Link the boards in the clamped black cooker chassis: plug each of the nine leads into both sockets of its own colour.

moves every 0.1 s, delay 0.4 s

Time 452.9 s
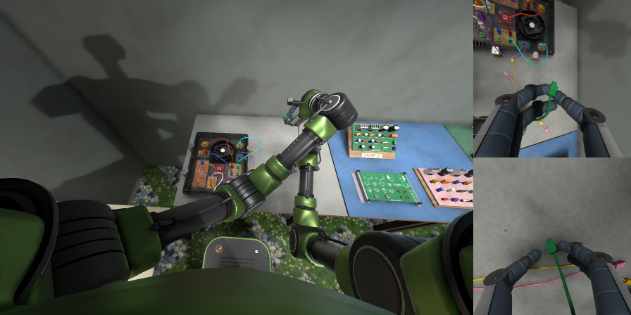C558 R580693353485599497417486446032t500474646i512516646m488531646e561653261 L554618370471588539514464592000t500509646i512489645m488501639e507620289

hold
Rt500521490i500476486
hold
hold
R495485497 L489498497
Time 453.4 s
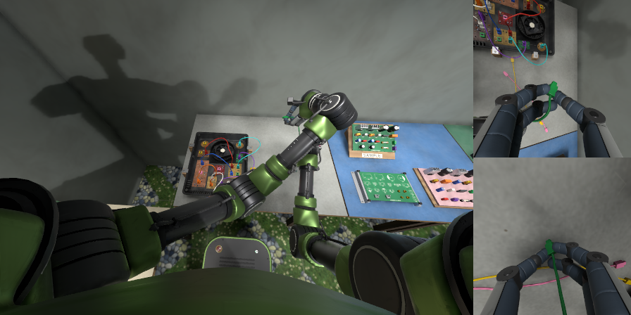C558 R580693353485599497417486446000t500489646i512509643m488498637e561653261 L554618370471588539514464592000t500509646i512489645m488501639e507620289

R491470495 L479496495500500499500
R485450493502498502500 L465494493501498492500
R479437491503497504500 L455493491502496484500
R472430487505495507500 L449493491501495478500
R465431484506494509500 L448494490500495475500
R457438480508493512500 L448496491498495474500
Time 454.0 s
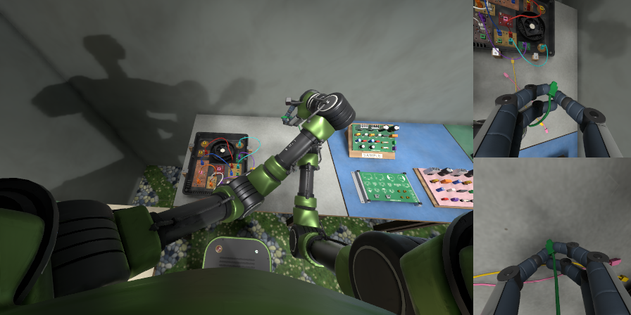C558 R578689352485599497417486446000t500489646i512509643m488497637e560653261 L551618370472588539514464592000t500509646i512489645m488501639e506622289

R449446477509492513500 L449499491496495473500
R441456473510491514500 L448501491494495474500
R435466470510491515500 L447503491493495475500
R431478469510491515500 L446505490491494476500
R428489470509491515500 L446508490490493477500
